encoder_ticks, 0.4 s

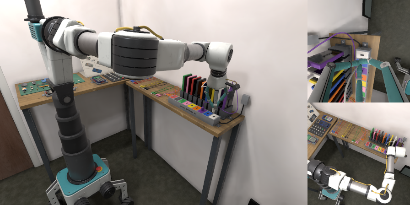R joints 54 92 -60 105 91 -60 -136, 524 -569 953, 37 12 -92, -82 52 -26, 0, tips 0 -3 199, 7 1 200, -5 5 201. Torso joints 382. Base. Camera -181 -922 1358, 58 66 -47, 75 -66 0
2659,3091,1368,3246,3078,1365,496,0,0,-3,199,7,1,200,-5,5,201,382,0,0,2048

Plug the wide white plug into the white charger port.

2656,3068,1368,3210,3093,1365,411,5,0,7,195,-8,-5,194,9,-5,194,382,0,0,2048
